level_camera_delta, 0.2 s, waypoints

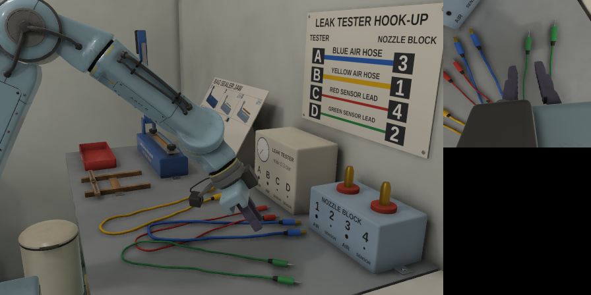R 66 343 717, 54 84 -6, -11 0 -99, 26. Base. Camera 432, 0 27 96, 100 0 0

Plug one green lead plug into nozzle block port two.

R506511497500517500500 B500500500
